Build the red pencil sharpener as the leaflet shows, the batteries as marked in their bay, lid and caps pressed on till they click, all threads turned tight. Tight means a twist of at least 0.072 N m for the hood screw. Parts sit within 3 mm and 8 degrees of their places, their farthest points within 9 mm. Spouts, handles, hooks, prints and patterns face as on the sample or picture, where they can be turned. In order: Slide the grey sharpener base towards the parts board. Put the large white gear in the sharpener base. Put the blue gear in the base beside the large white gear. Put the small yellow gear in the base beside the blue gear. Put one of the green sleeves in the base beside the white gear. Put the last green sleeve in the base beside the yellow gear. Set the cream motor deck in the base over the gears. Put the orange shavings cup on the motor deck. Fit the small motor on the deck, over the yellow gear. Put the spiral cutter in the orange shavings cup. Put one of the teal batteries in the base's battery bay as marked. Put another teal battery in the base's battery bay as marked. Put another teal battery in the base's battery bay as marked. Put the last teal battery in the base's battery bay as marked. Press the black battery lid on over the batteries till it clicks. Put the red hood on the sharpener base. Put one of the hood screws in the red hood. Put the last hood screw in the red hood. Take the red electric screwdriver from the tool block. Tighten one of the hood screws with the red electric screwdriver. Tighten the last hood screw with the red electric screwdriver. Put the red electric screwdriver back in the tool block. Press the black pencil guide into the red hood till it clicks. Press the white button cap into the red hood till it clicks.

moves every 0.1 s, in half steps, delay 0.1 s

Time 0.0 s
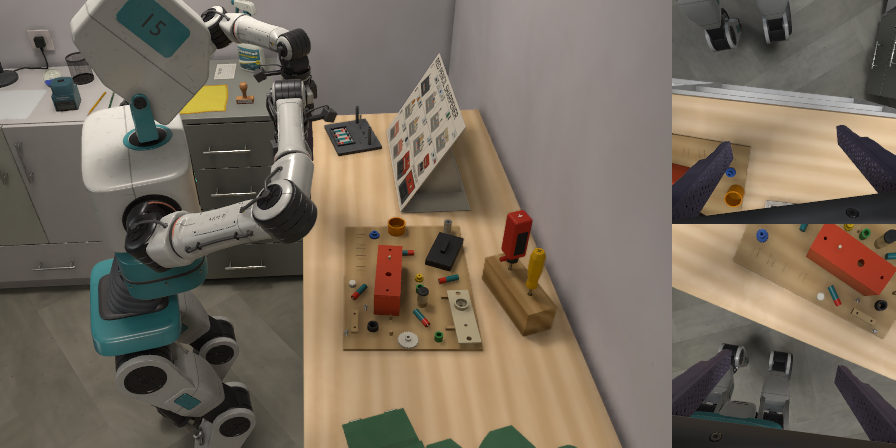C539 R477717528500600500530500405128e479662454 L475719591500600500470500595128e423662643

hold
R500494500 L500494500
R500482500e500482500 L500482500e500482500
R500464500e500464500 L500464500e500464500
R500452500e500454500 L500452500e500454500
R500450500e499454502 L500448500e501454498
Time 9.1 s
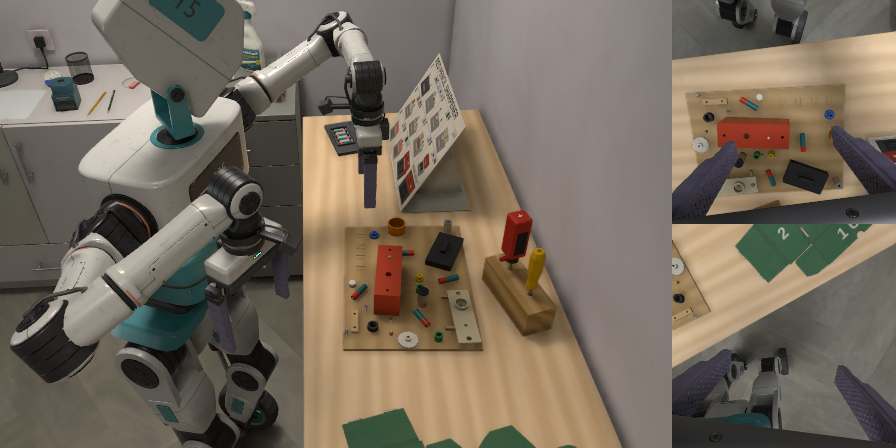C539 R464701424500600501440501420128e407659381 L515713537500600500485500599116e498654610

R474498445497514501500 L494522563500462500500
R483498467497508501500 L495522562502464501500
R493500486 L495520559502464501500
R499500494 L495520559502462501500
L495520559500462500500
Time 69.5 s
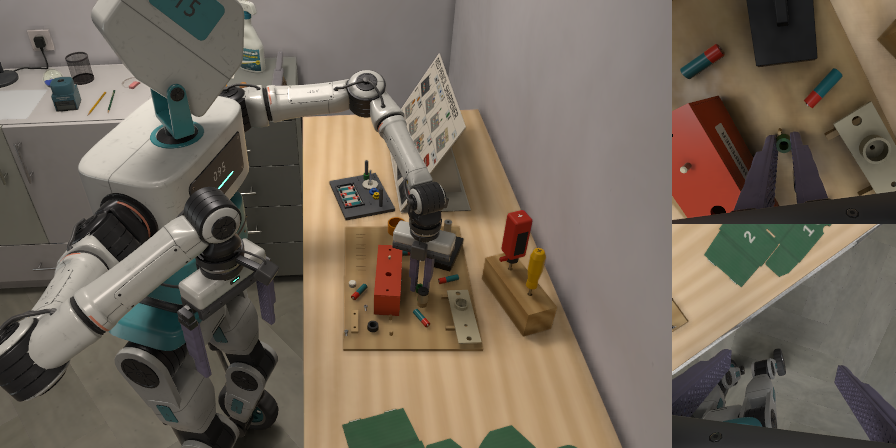C539 R459701416500600500435500424128e400663380 L546768513500600500592500461017e516674577

L495432523500492500500
L487430549500488500500
L482438574502484501500
L478452591501482503500
L474464601501482503500
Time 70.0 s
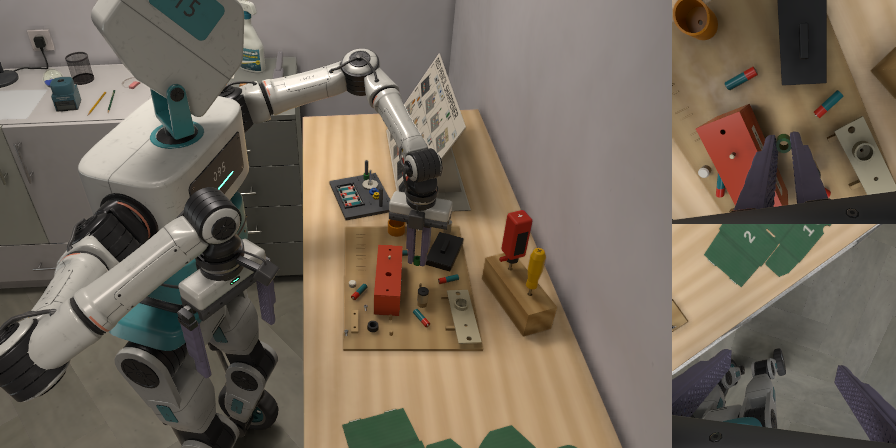C539 R459701416500600500435500424128e400663380 L543752525501600500596499471017e511666594

L474476605502480501500
L476484606502480501500e448498593
L476490606502480501500e443502587
L476494606502480501500
L476500606502480501500
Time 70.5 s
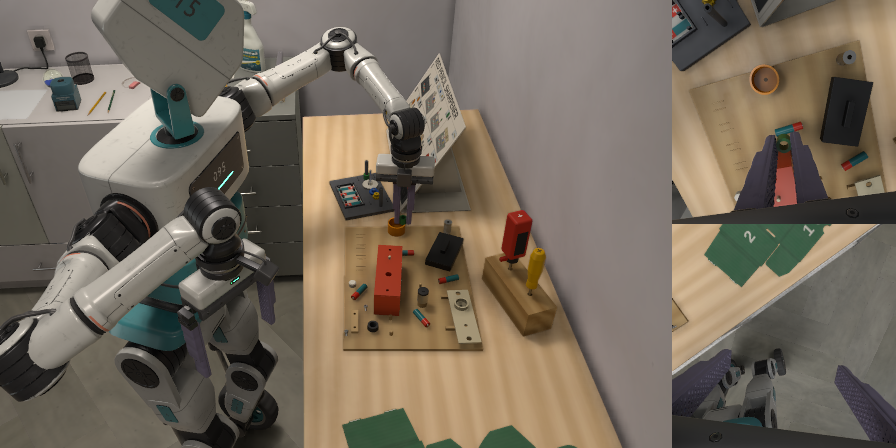C539 R459701416500600500435500424128e400663380 L537746551501600499599499488017e499665615

L474504608502480501500
L474506608502482501500
L477510604502482501500
L478516596502484501500
L479518582502488501500
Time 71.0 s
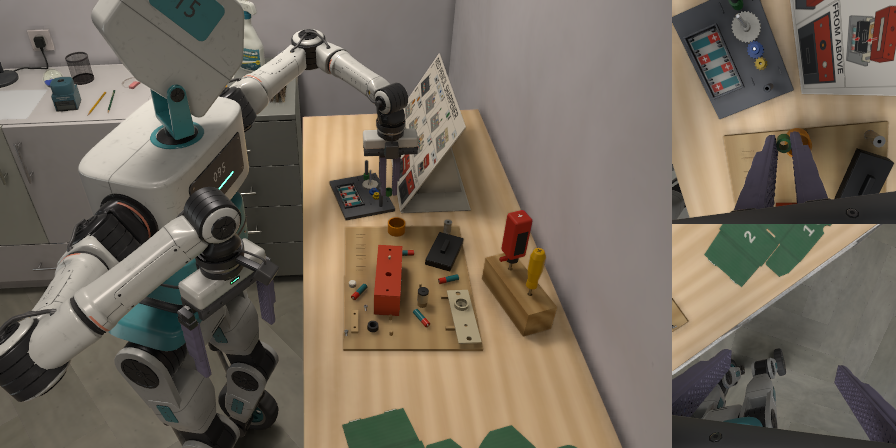C539 R459701416500600500435500424128e400663380 L529748582500600499600500507017e475678638

L487518556502492501500
L494516532
L498510513
hold
hold
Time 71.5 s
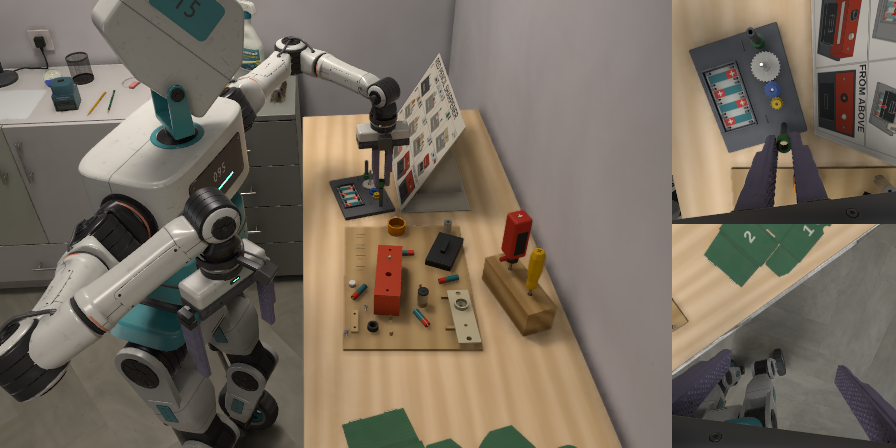C539 R459701416500600500435500424128e400663380 L527752593500600500599500512017e469682641

hold
L498506499500498500500
L498510499
L500512500
L500512500
L500516500
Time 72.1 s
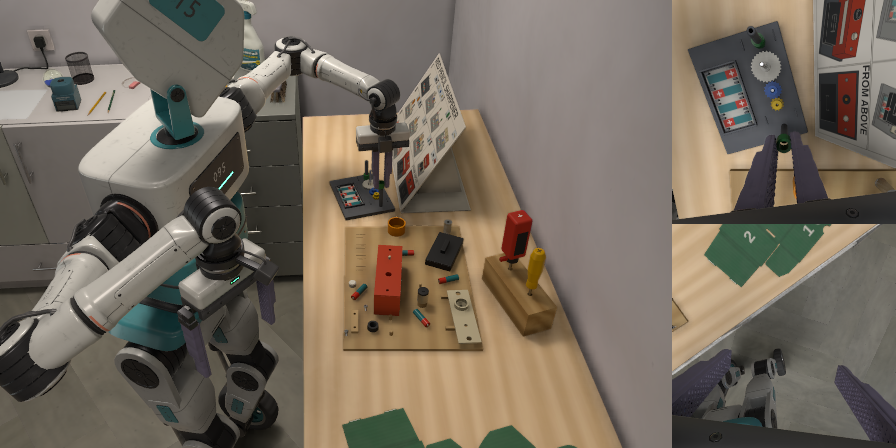C539 R459701416500600500435500424128e400663380 L527754593500600500599500513017e469682641

L500522500
L500530500
L500536500
L500538500
L500538500
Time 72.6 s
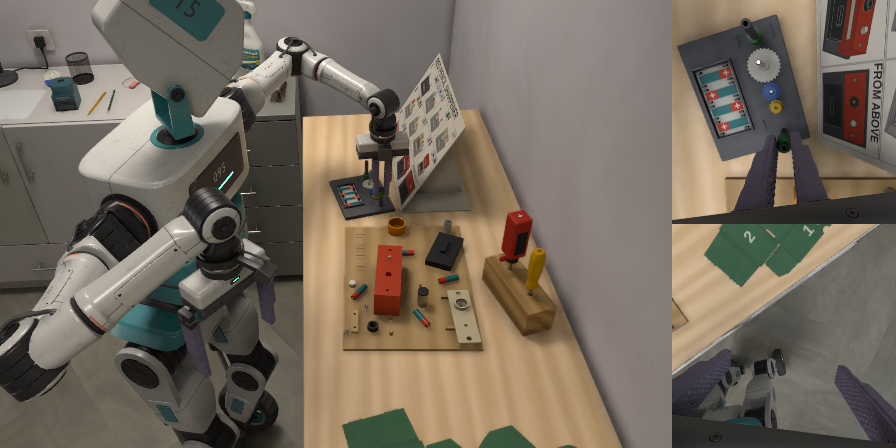C539 R459701416500600500435500424128e400663380 L527760593500600500599500513017e469682640

L500534500
L500528500
L500520500
L500514500
hold
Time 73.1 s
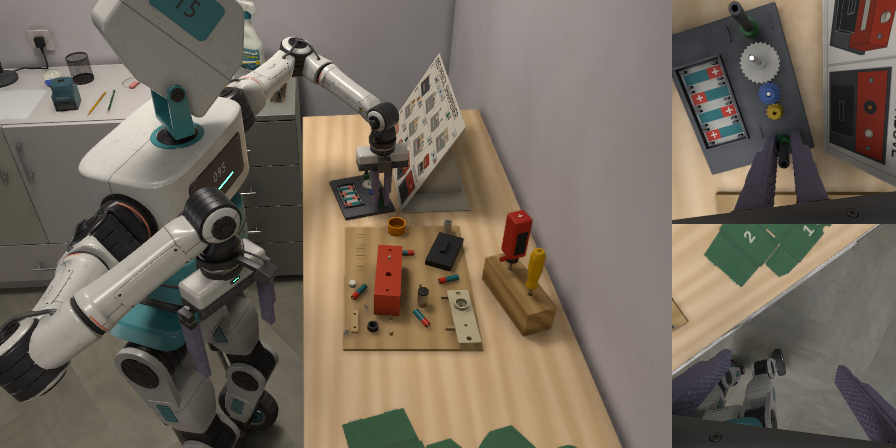C539 R459701416500600500435500424128e400663380 L527769593500600500599500513017e471682640

L500504500
hold
hold
L500502500500500500510
L500502500500500500508
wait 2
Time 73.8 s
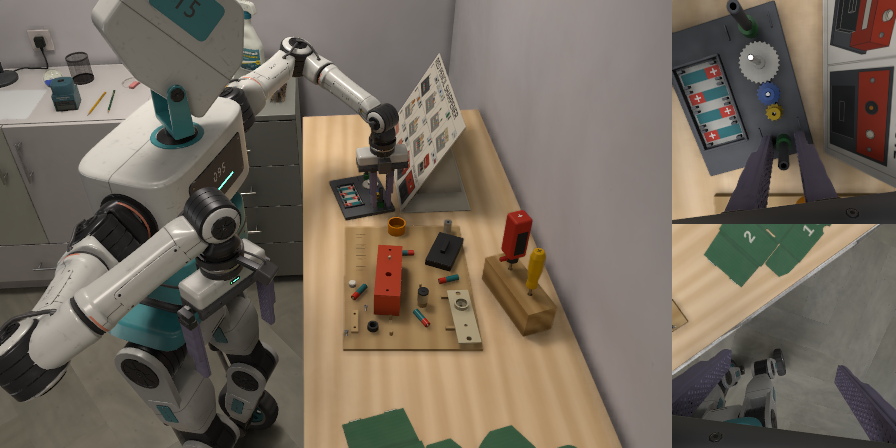C539 R459701416500600500435500424128e400663380 L527769593500600500599500513027e471682640

hold
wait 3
L500488500
L501474498
L505454489
L511438476500502500525
